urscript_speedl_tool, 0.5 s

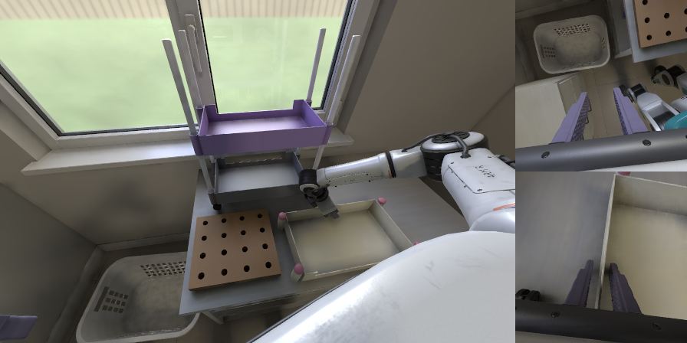R 305 598 386, 57 82 10, 17 0 -98, 28. L -355 320 18, -1 100 9, 100 0 9, 44. Base. Head -25 44. Camera 1373, 0 69 72, 100 0 0

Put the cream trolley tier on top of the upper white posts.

speedl(in_tool([0.000, 0.000, 0.000, 0.00, -0.01, 0.00]), a=5) # right
rq_move(254) # right
speedl(in_tool([0.000, 0.000, 0.000, 0.00, 0.00, 0.00]), a=5) # left
rq_move(167) # left
set_base([0.000, 0.000, 0.000])
set_head([0.00, 0.00])
